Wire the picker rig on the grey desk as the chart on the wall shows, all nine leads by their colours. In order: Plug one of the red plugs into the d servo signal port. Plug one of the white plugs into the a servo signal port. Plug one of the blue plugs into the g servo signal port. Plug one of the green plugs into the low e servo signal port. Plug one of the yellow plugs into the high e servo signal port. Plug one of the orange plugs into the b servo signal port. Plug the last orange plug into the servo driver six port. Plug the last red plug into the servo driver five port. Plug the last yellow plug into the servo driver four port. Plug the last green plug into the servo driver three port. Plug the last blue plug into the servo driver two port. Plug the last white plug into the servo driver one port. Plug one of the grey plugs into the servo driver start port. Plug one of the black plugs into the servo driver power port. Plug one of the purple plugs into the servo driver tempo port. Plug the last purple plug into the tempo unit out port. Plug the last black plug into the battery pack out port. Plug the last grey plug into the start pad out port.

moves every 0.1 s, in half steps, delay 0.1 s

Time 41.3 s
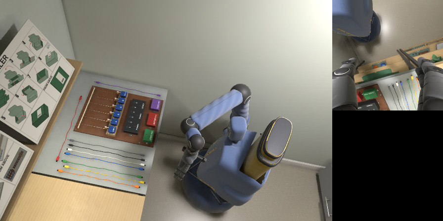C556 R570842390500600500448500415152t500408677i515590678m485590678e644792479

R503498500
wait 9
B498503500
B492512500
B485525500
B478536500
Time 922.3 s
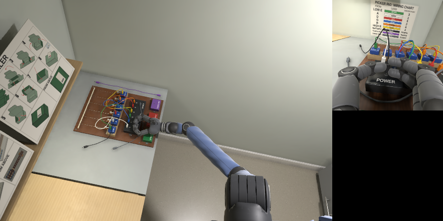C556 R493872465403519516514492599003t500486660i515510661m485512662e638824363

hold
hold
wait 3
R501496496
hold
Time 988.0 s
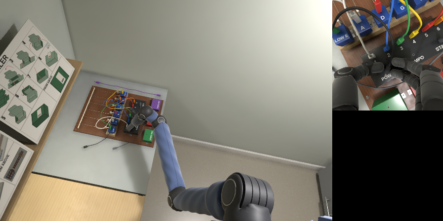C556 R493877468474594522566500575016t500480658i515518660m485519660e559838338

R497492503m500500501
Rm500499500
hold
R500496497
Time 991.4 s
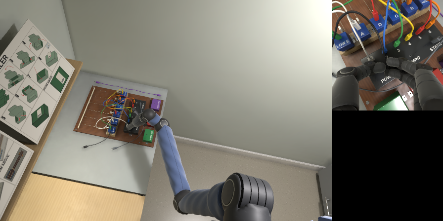C556 R493875469467589531570500572002t500484658i515506660m485513660e566840335

hold
R503490497507494507500t500507496i500494497
R504486496513486515500t500508496m500493497e501504482
R505482494518480522500
R507480495524474527500t500508496i500494497
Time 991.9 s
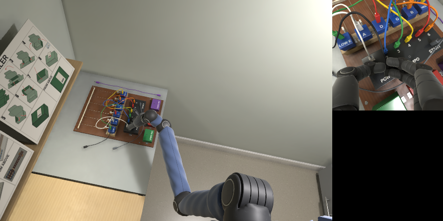C556 R493873469459585534565500576002t500485658i515506660m485513660e565841331

R507482495524470533500i500493496m500492496
R507484495526468537500t500508496
R505488494526468540500
R507492493523468540500
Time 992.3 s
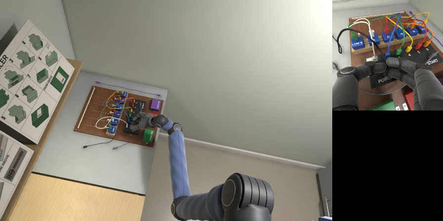C556 R493869468434565537547498588001t500485658i515505660m485512660e565841328

R505492491520468543500e551500539
R502494491519470545500e578500551
R505498491516472542500e597498557
R508500494511476538500t500507497i500494497m500494498e599494561
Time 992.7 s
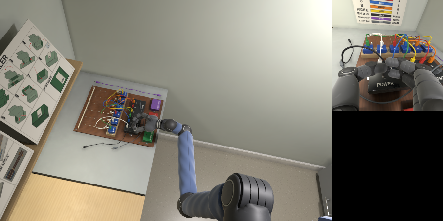C556 R492868466411538527528495596000t500487657i515504659m485510659e579842335

R504500496508482532500e580490558
R504502496507486525500i500494497e561488551
R503502497506490517500t500508496e544488541
R501502499e530490530
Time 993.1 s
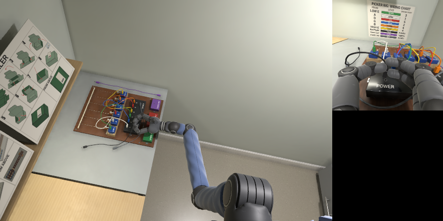C556 R493868466403517517517494598000t500487658i515504659m485510660e593840344

R500500497502498504500e515492519
hold
R501496499
hold
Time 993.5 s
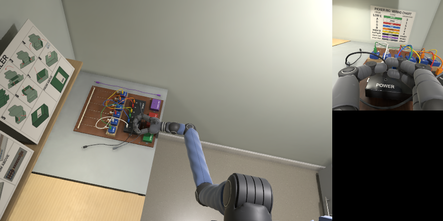C556 R493868466402514516515493599000t500487658i515504659m485510660e595839345

hold
hold
hold
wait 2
R501494499501502496500i500493497
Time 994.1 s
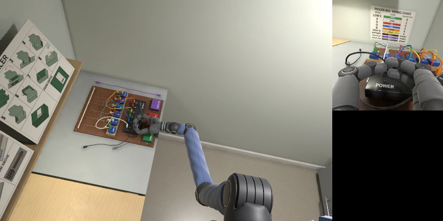C556 R493868466402514516515493599000t500487658i515504659m485511660e595839346

R501494501501502493500
R501496501501502490500
R501498501502500491500m500492496
R500498500503500494500
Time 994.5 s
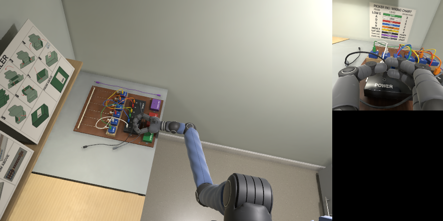C556 R493868467403519517516492598000t500487658i515503660m485510660e596839345

hold
hold
hold
hold
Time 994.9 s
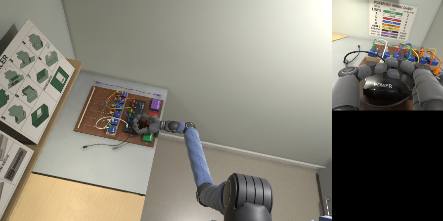C556 R492869467404521518516490598000t500487658i515503660m485510660e596839345

hold
hold
R500498497
R501496499
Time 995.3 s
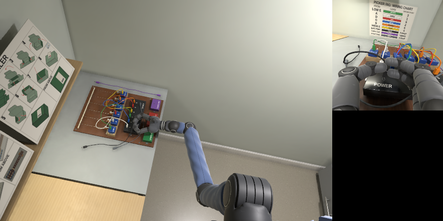C556 R492869467404521518516490598000t500487658i515503660m485510660e596839345

R503496497
hold
hold
hold
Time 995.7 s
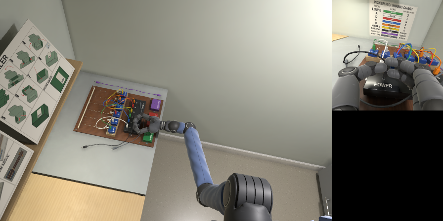C556 R493869467404521518516490598000t500487658i515503660m485510660e596839345

hold
hold
hold
hold
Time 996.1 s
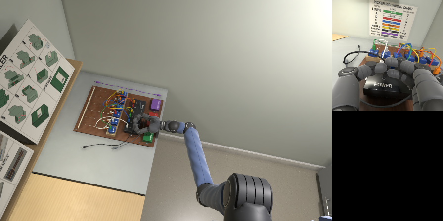C556 R492869467404521518516490598000t500487658i515503660m485510660e596839345

hold
hold
hold
hold
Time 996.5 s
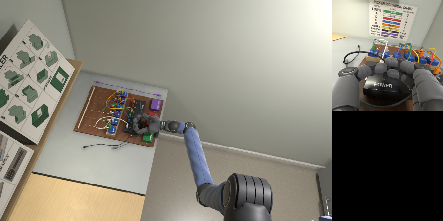C556 R493869467404521518516490598000t500487658i515503660m485510660e596839345

hold
hold
hold
hold
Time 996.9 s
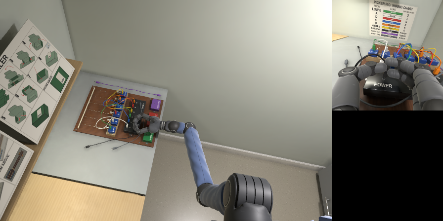C556 R492869467404521518516490598000t500487658i515503660m485510660e596839345

hold
hold
hold
hold
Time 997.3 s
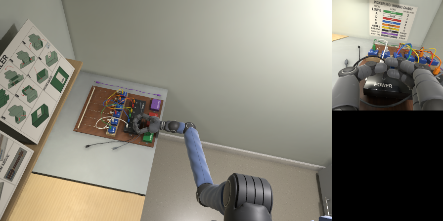C556 R493869467404521518516490598000t500487658i515503660m485510660e596839345

hold
hold
hold
hold
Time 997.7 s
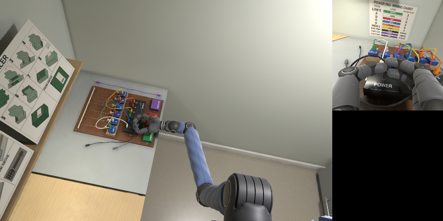C556 R492869467404521518516490598000t500487658i515503660m485510660e596839345

hold
hold
hold
hold
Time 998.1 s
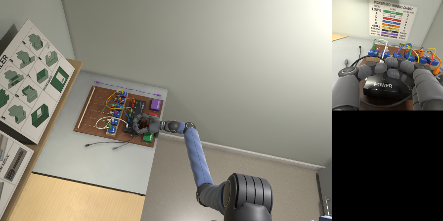C556 R493869467404521518516490598000t500487658i515503660m485510660e596839345

hold
R500498497499500499500
hold
R500498497
R500498497
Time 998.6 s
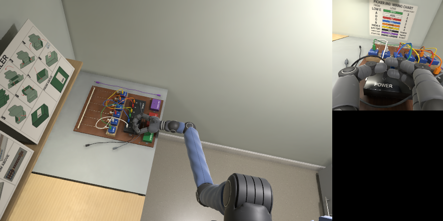C556 R492869467404522517516491598000t500487658i515503660m485510660e596839345

R499500499
hold
R503496497
hold
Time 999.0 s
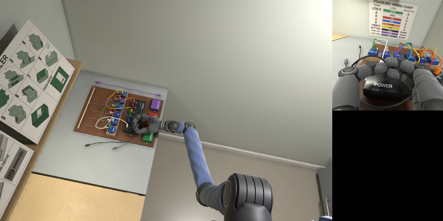C556 R492869467404522517516491598000t500487658i515503660m485510660e596839345

hold
hold
hold
hold
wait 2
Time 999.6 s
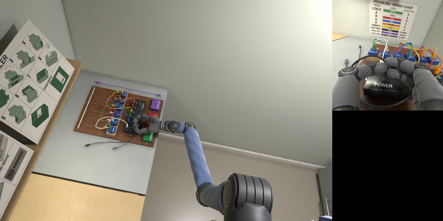C556 R492869467404522517516491598000t500487658i515503660m485510660e596839345

hold
hold
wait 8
R501498499501500501500t500509495i500493496
Rt500510495m500491496
